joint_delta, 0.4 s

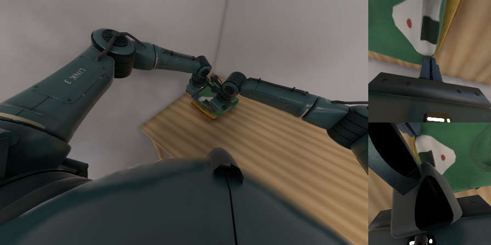R joints 76 20 -89 84 65 -67 11, 553 -20 834, 31 19 -93, 81 -57 16, 6. L joints 93 8 -120 60 92 -61 -70, 618 84 831, 26 9 -96, -81 57 -16, 4. Torso joints 359. Base. Head 14 53. Camera 102 18 1279, 59 15 -79, 25 -97 0

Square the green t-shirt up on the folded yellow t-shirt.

R494496502491506506492498 L499494489489513497494497 T502 B500500500
